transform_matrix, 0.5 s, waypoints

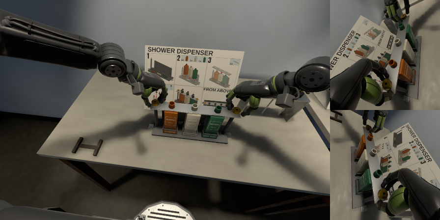R 458 -206 176, -1 -1 -100, 63 78 -1, 32, tips 15 23 124, 24 71 125, 6 70 125, -10 41 66, -22 39 60. L 460 91 176, 0 1 -100, -64 77 1, 32, tips 15 -23 125, 23 -70 125, 6 -70 125, -10 -40 66, -21 -39 59. Base. Head 7 50. Camera 99 8 569, 64 8 -77, 12 -99 0
right matrix: -0.780 0.625 -0.012 0.458 0.625 0.780 -0.008 -0.206 0.004 -0.014 -1.000 0.176; gripper: 0.032; thumb: 0.015 0.023 0.124; index: 0.024 0.071 0.125; middle: 0.006 0.070 0.125; ring: -0.010 0.041 0.066; little: -0.022 0.039 0.060
left matrix: -0.770 -0.639 0.000 0.460 -0.639 0.770 0.009 0.091 -0.006 0.007 -1.000 0.176; gripper: 0.032; thumb: 0.015 -0.023 0.125; index: 0.023 -0.070 0.125; middle: 0.006 -0.070 0.125; ring: -0.010 -0.040 0.066; little: -0.021 -0.039 0.059
base: 0.000 0.000 0.000
head: 0.122 0.873

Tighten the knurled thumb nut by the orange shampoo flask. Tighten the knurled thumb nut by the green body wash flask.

right matrix: -1.000 -0.019 -0.012 0.459 -0.019 1.000 -0.008 -0.206 0.012 -0.007 -1.000 0.176; thumb: 0.015 0.024 0.124; middle: 0.006 0.071 0.125; ring: -0.010 0.041 0.065; little: -0.021 0.039 0.060
left matrix: -0.181 -0.984 -0.001 0.459 -0.984 0.181 0.003 0.091 -0.003 0.002 -1.000 0.176; gripper: 0.031; thumb: 0.015 -0.024 0.125; ring: -0.010 -0.040 0.065
